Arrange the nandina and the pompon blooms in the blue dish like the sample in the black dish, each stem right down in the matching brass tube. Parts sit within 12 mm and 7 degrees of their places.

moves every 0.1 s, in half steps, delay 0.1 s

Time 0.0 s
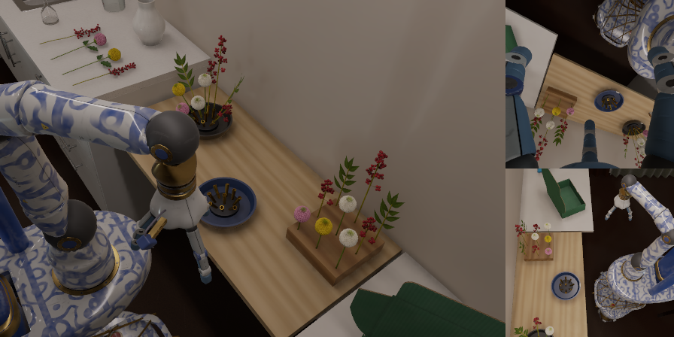C545 R478662363501600500443501582142t500418647i571541647m429541647e401613387

hold
B499497500
B497491501
B495482503
B492473505
B490466505
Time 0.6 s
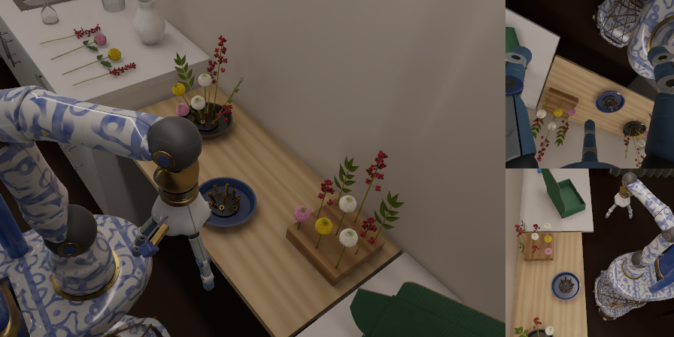C545 R480662359501600499442501581142t500418647i571541647m429541647e402613384

B488462506
B488460506
B489461506
B490464506
B490468505
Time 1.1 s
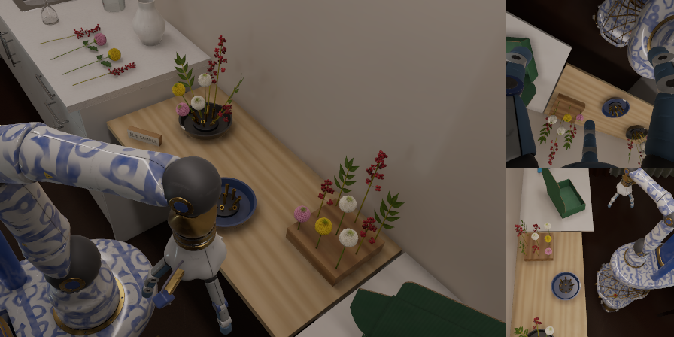C545 R488662339501600500440501580142t500418647i571541647m429541647e409613364

B492475504
B495484502
B498493501
hold
hold
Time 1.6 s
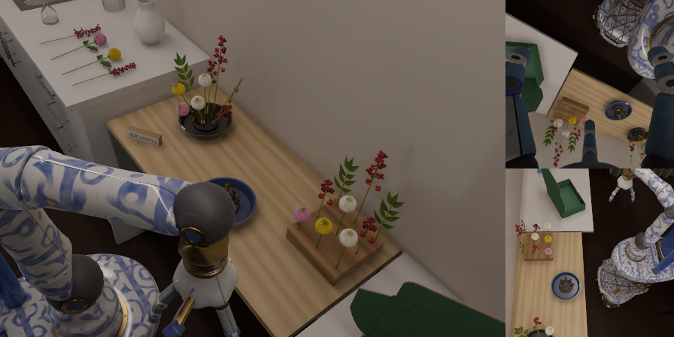C545 R491662331501600500439501580142t500418647i571541647m429541647e413613352

hold
hold
R500504500
R500516500e500516500
R500532500e500534500
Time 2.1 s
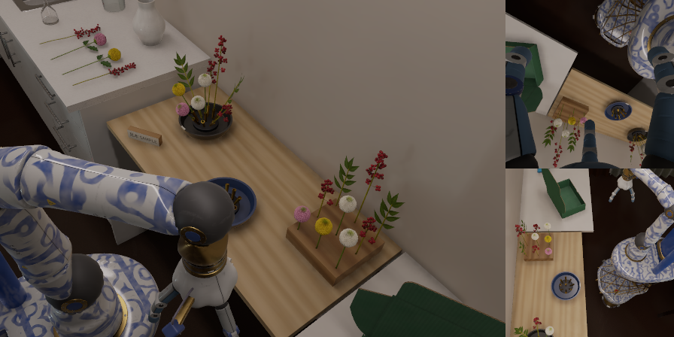C545 R491663331501600500439501580142t500418647i571541647m429541647e413613352

R500542500e500544500
R500544500e500544500
R500540500e500542500
R500528500e502534500
R500512500e502518500
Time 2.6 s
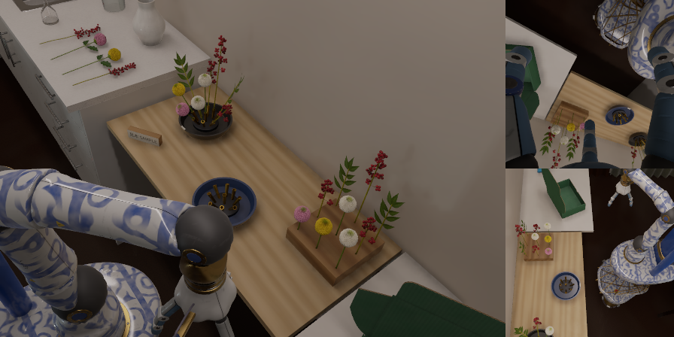C545 R491674331501600500439501580142t500418647i571541647m429541647e413624352

hold
hold
hold
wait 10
R507504512500504500500t500503500i497499500m503499500
R512508526500508498500t500509500i493496500m507496500
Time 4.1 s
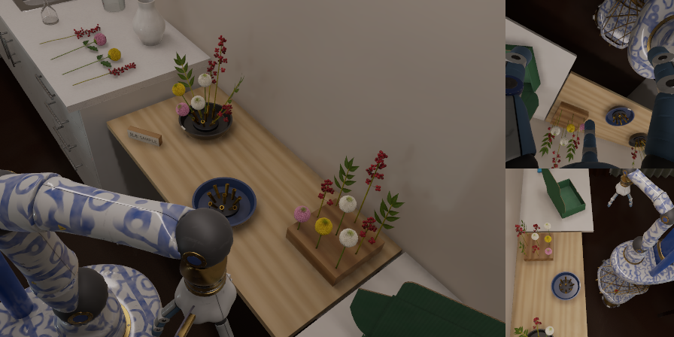C545 R491675331501600500439501580142t500418647i571541647m429541647e413626353

R519514540501510496500t500512500i490494500m510494500
R523520549501514494500t500510500i491494500m509494500
R528528560501518494500t500507500i491495500m509495500
R533534568501520494500t500506500i491495500m509495500
R535538576502524492500t500505500i491495500m509495500
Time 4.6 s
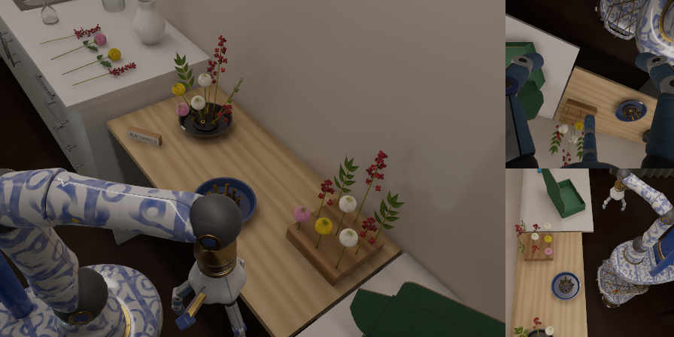C545 R497679343504600500449502586119t500432647i558533647m442533647e414626353

R538540581504526493500t500506500i491495500m509495500
R537540583504526493500t500507500i491495500m509495500
R537540583504526493500t500508500i491495500m509495500
R537538585504528493500t500508500i490494499m510494499
R539536586506528493500t500508500i490494495m510494495
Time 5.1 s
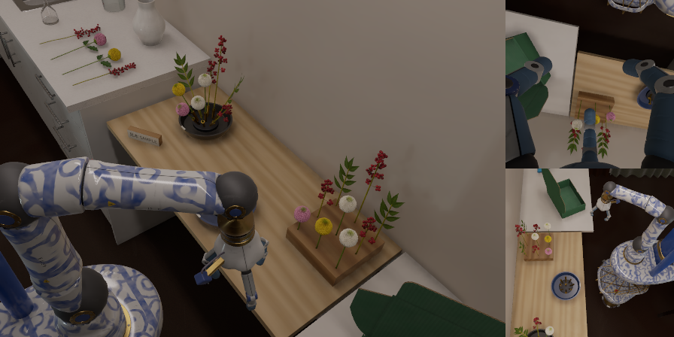C545 R507690365510599500471503596091t500443647i544526647m455526647e419625356

R539538584506528493500t500508500i496497499m504497499
R539538584505530495500t500508499i496498495m504498495
R541538584505530495500t500510495i498499497
R543538585505528495500t500503500i495497498m505497498
R541538584505528497500t500511499i487492495m513492495
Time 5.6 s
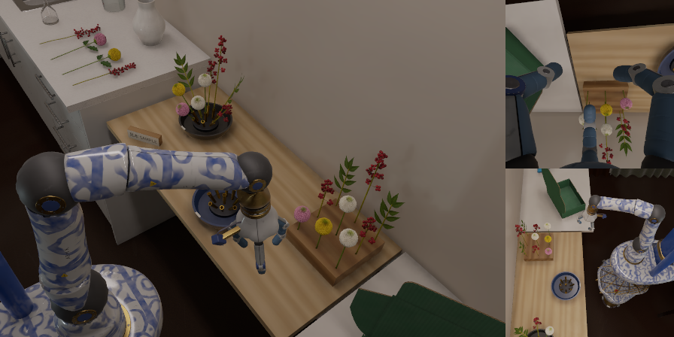C545 R517701388515599501499499600066t500456645i534520642m466520642e431625363

R541538584505528497500t500503498i500500499m501500500
R541540584505526495500t500507497i495497498m505497498
R542540582503524495500t500509496i492495497m508495496
R542538582503524495500t500498499i504503501m495503501
R541540584503526495500t500495499i508505502
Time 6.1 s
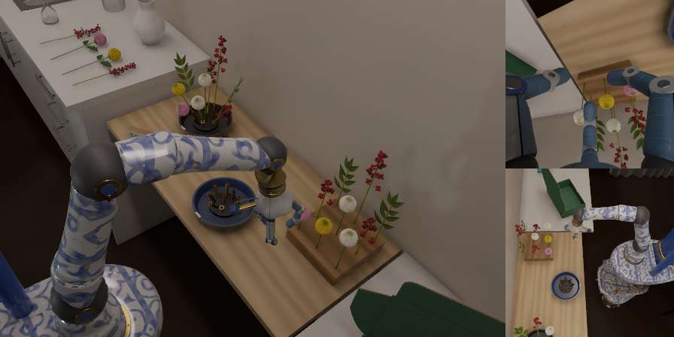C545 R528712411518598500524496597046t500466642i526515639m475515639e447630375

R541542584503526495500
R541542584503526497500
R538540579503524497500m498501500
R538538573501522494500t500500499
R534534562501520494500t500499500
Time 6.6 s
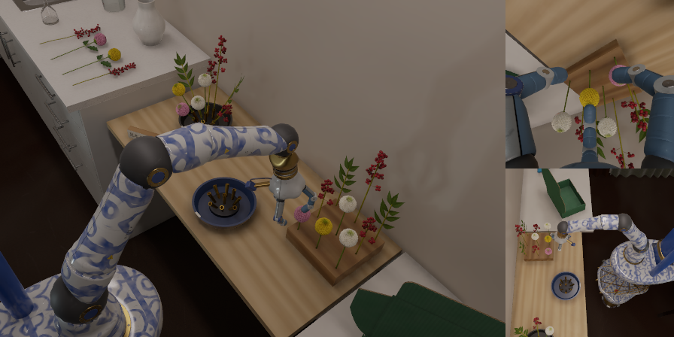C545 R539723434520598498546493588061t500462641i533519641m467519641e461641391

R528532552503518497500
R522526538503514497500
R515522524501510496500
R508512510
hold
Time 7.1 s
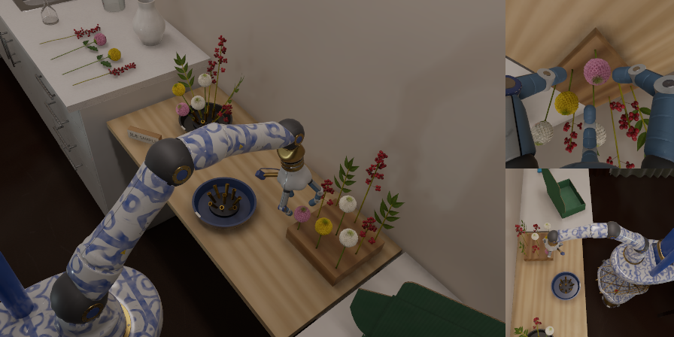C545 R545731447522597495559490580062t500461641i533519641m466520641e468652402

hold
hold
R509522504502500499500
R518544509505500497500
R521554507
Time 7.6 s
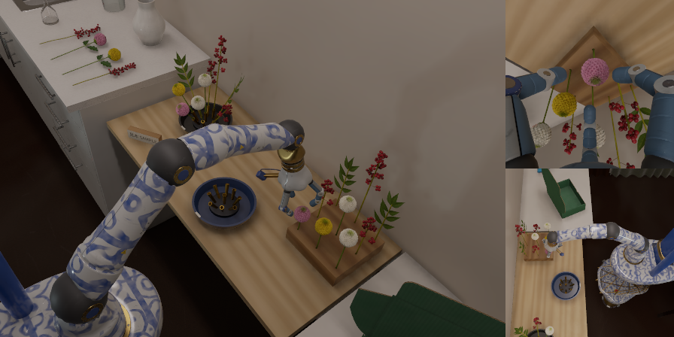C545 R546733448523597496559489580062t500461641i533519641m466520641e469653403

R517554504
R512544501
R508532500
R504516499
hold
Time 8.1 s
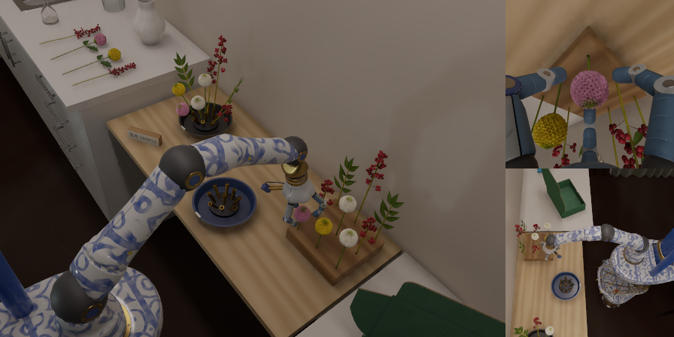C545 R550746449524597497559488580062t500461641i533519641m466520641e473659405

hold
hold
R499500498t500504495i496498494m504497494
R497502497t500505494
Ri496498494m504498494
Ri496498496m504498496
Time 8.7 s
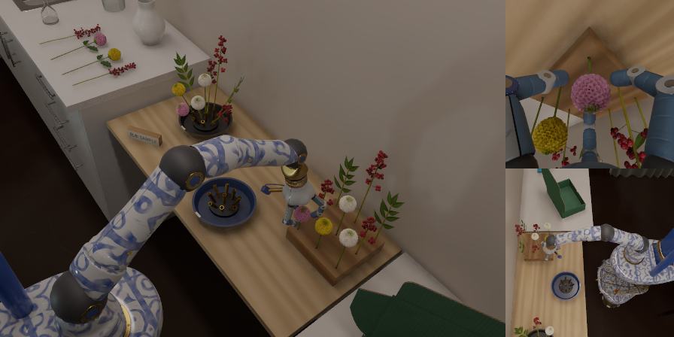C545 R550747449524597497559488580053t500465636i530517636m470517636e473659405

R500498500t500501499i496497498m504498498
Rt500502498i497498499
Rt500503498
Rt500503498
Rt500500501i498499499m502499499
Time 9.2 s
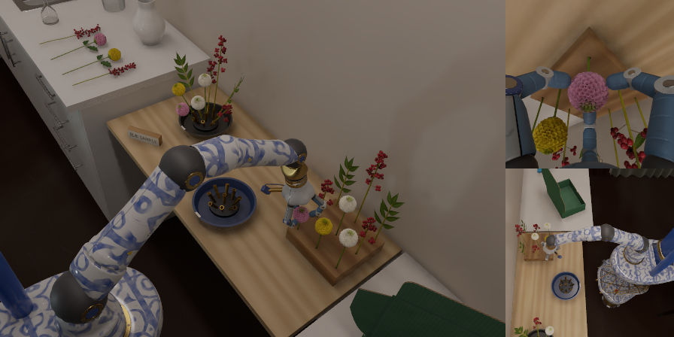C545 R550747449524597497559488580045t500467634i526515633m474515633e473659405

Rt500501501i495497498m505497498
hold
Rt500503498
R500498500
R500494500
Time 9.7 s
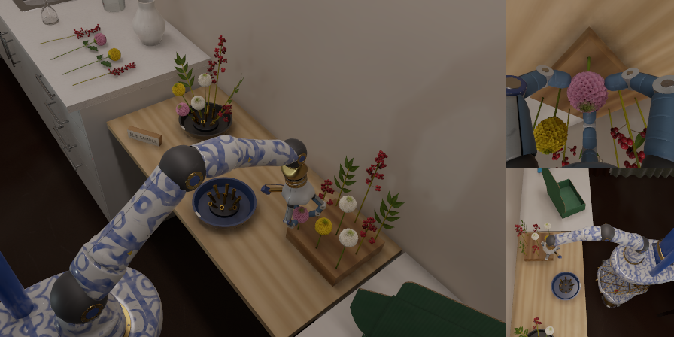C545 R550747449524597497559488580043t500468634i524514632m475514632e473659405

R500486500t500503499
R500478500
R499464498
R499454498
R500450500
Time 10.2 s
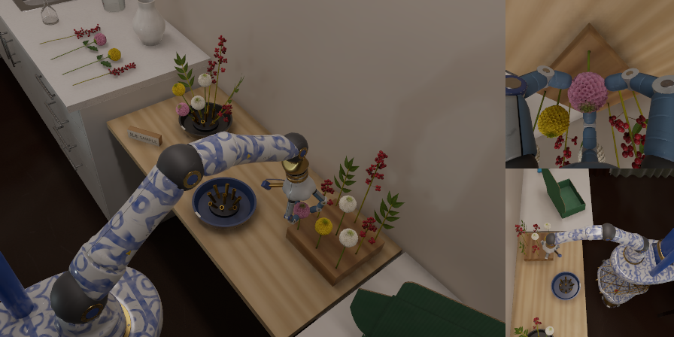C545 R550740449524597498559487580042t500468634i524514632m476514632e472657404

R500454500
R500472500500500500500
hold
hold
hold
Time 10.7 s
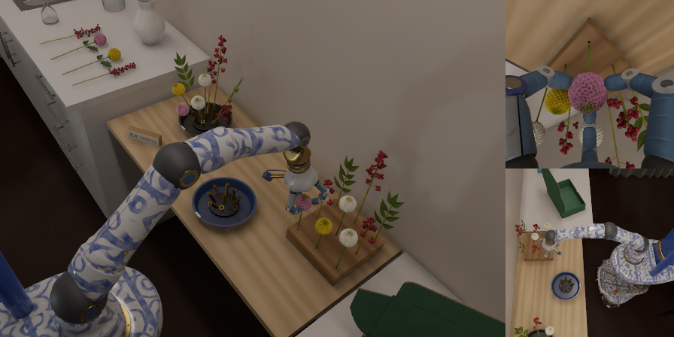C545 R550733449524597498559487580041t500469634i524514632m476514632e471655403

R490490498502500499500
R478480499503502495500
R460474496504506493500
R445476497502508490500
R429474497503508486500
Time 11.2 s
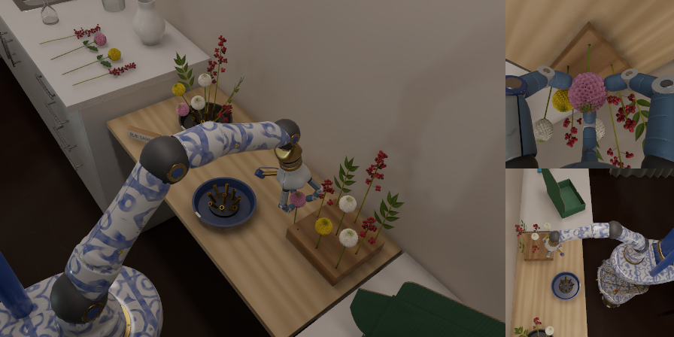C545 R544729448528596499561483578041t500469634i523514632m476513632e466649401

R415474496506510485500
R402476495506510485500
R396478497504510484500
R396482503511506482500
R402486507517500480500i498498499
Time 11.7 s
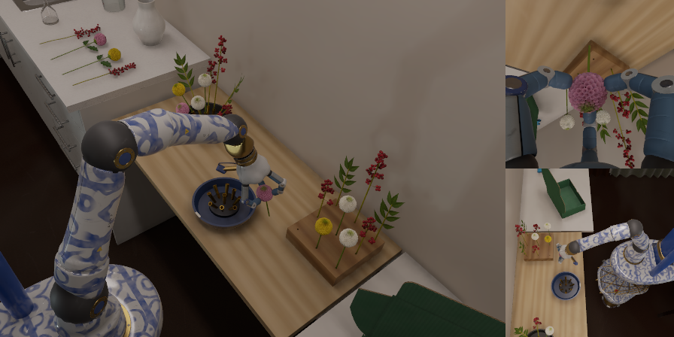C545 R519722448543590502563468571041t500469634i523513632m476513632e443634393

R399494510519498482500m502498499
R394504513518498484500
R393516517518500486500
R393524517515500489500
R401528517512502493500
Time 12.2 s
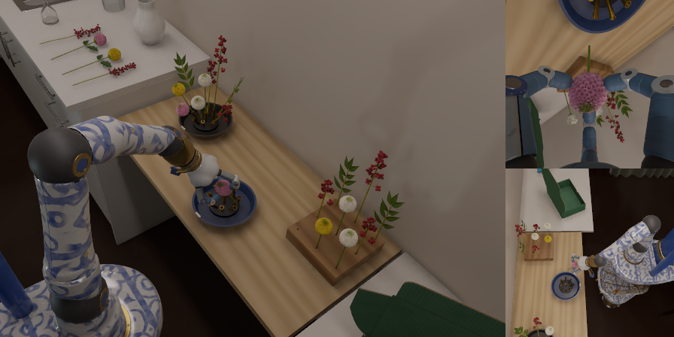C545 R488724452557580520554445564040t500469634i523513632m476513632e426627378

R414528516509502496500
R429528513507502498500
R441526512507502498500
R460524513505500497500
R475520510502500499500
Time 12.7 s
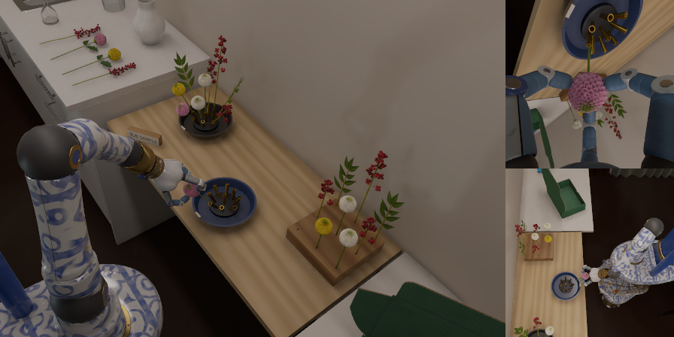C545 R470730456560576524553439559040t500469634i523513632m477513632e423627381

R488512505
R498504501502500500500
hold
hold
R503508505
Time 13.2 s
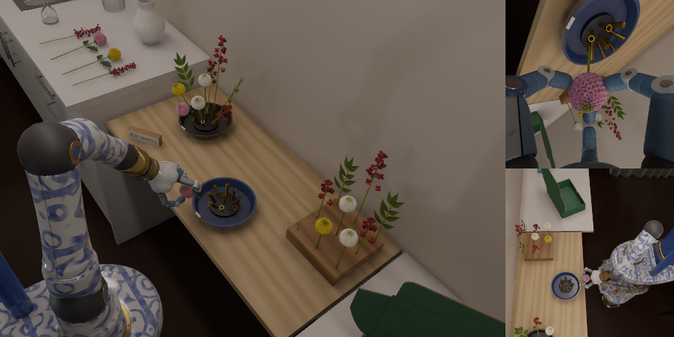C545 R468733457561575525553438558040t500469634i523513632m477513632e422628383

R505516512500500498500
R511522513
R514524512
R514524510
R512524509
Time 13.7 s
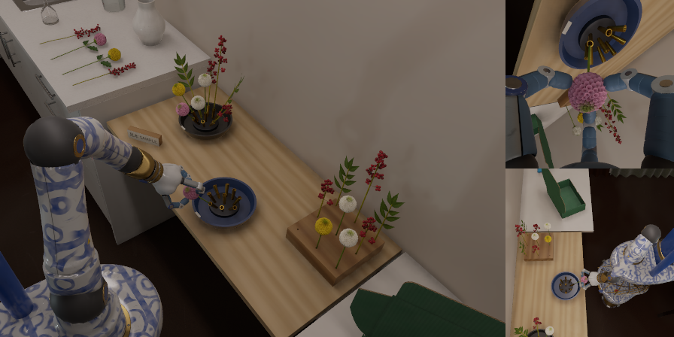C545 R471738459561575525552437558040t500469634i523513632m477513632e421630389

R514524510502500499500
R514528512
R512526509502500499500
R509520506503500497500
R503512503
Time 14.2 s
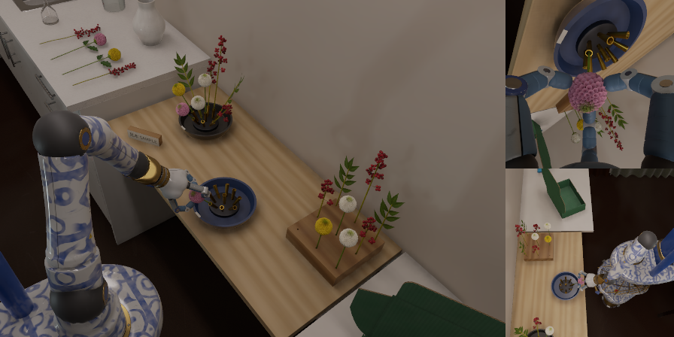C545 R474745462563573527551436557040t500469634i523513632m477513632e421634399

hold
hold
hold
hold
R502500500t500502499i499499500m501499500e493500502
Rt500501500
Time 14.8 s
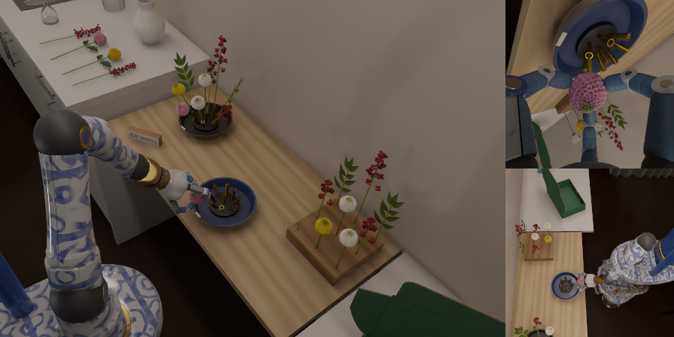C545 R474746463563573527551435557040t500469634i523513632m477513632e421635400

R500502500t500499501i501500500m499500500
R498502500i501501500m499501500
R496502499t500498503i502501500m498501500
R497502497t500496505i502502500m498501500
R493496496t500494506i506504505m494504505
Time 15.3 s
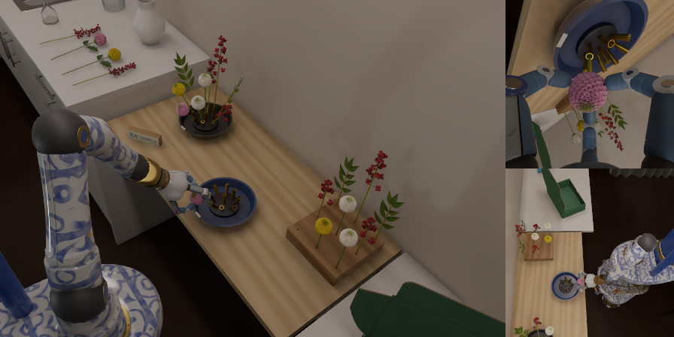C545 R474747463563573527551435557044t500467636i525514632m475514632e420635400

R487486495t500493507i508505508m492505508
R480474491t500496503i507504507
R474468488t500499500
R472468487m499501501
R476474490t500498500
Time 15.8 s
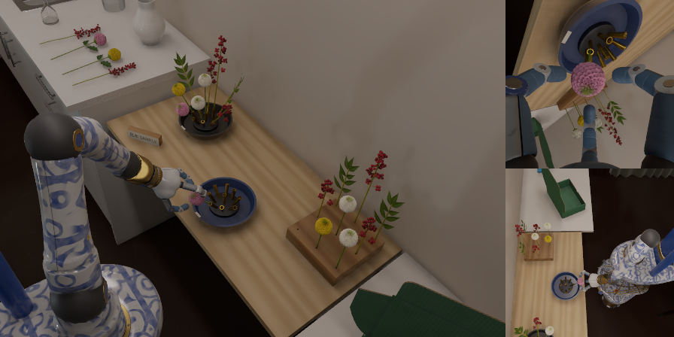C545 R469741460563573527551435556061t500461642i533519640m467519640e419632394

R487484495t500501498
Rt500501499
hold
hold
R491486496t500502498i497499497m502499497
R482472491t500506493i493496492m507496492
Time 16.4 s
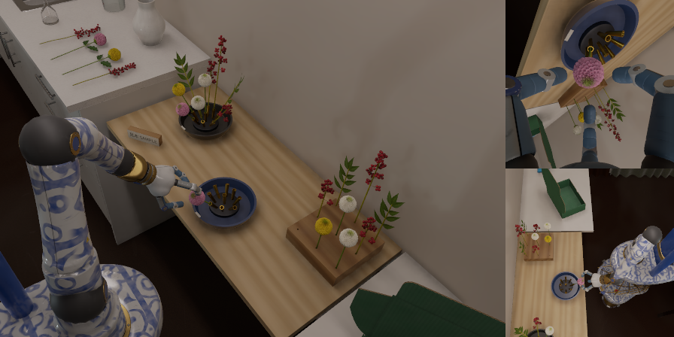C545 R466738459563573527551435557061t500461641i534519640m467519640e419630390

R481460487498498501500t500511492i490494493m510494493
R489454487491494502500i491494496m510495496
R509454490485492503500t500506498i492495499m509495499
R531456493481490503500m505497499
R557460495476488504500t500503500i495497500m505497500
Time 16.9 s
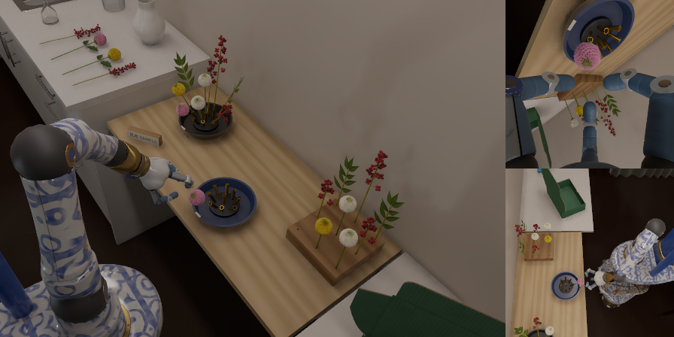C545 R465727456561576524549441564034t500473633i521512633m480512633e422627378

R577464498475488508500t500505500m503498500
R597470501481492512500t500506500
R611478502493500513500
R609490502515516516500t500500499i497499499m502499499
R597498499535530519500t500501498i495498497m504498497
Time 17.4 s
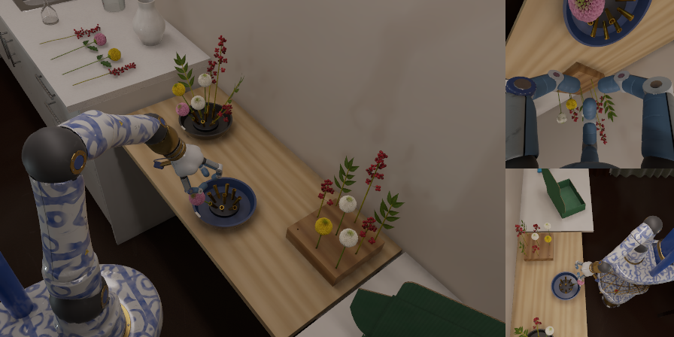C545 R486719456553584515549455575024t500479633i517509633m483510633e426627380

R579504499547538518500t500500499i499500499m501500499
R562506501550540514500t500503499i498499498m503499498
R547510501551540512500t500502501i503501501m498501501
R541510502551540512500t500501501
R536510503551540512500
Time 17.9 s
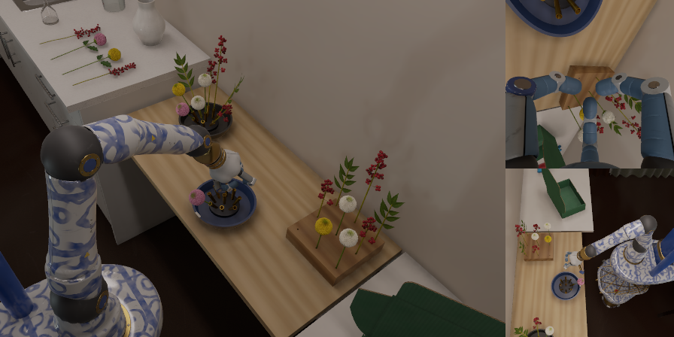C545 R506720457547582533576444532019t500481632i514508631m486509631e432628381

R533510508551540510500
R532510512551540510500
R533508516551540510500
R536506521549540510500
R539504524550540508500
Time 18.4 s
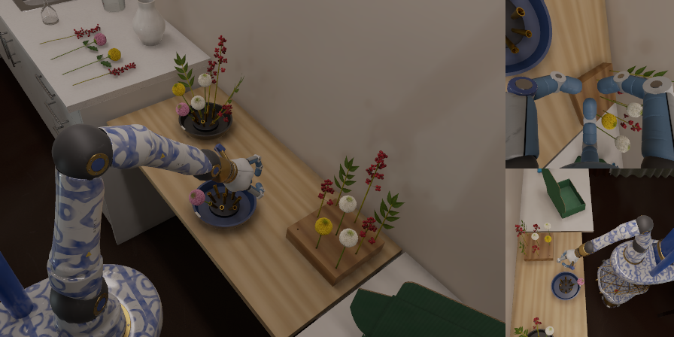C545 R516722460554568550584452474022t500481632i517509632m484509632e436629384

R542506529550542504500
R546510530549542502500
R551518527546540497500
R555528518544538490500
R562544501540538481500
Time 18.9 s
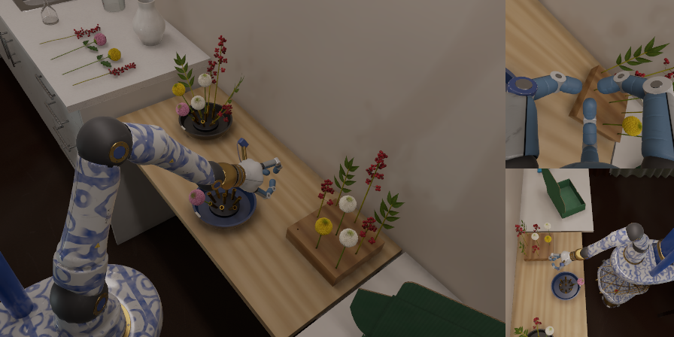C545 R529724467572546552566479428022t500481632i517509632m484509632e441636398

R565558485535536476500
R566568473528532472500
R564570464524528471500
R558562467519522474500
R550550473515518481500
